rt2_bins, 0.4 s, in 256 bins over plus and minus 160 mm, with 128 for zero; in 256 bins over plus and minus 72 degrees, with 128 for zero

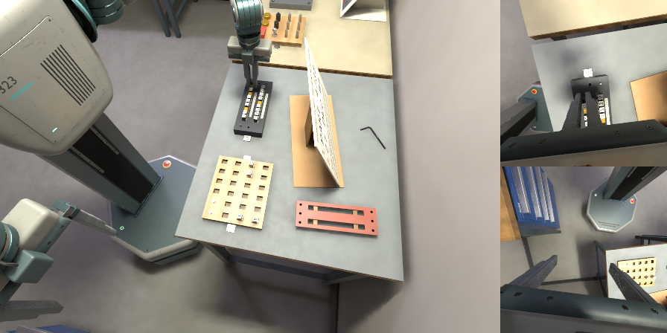R 393 -260 1074, 0 0 -100, 0 100 0, 128. L 373 430 855, 0 0 -100, 97 26 0, 11. Base. Camera 701 -162 1540, -24 38 -89, 89 44 -5

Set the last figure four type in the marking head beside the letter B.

0 128 128 128 128 128 128 0 129 128 123 128 128 128 241 128 128 128
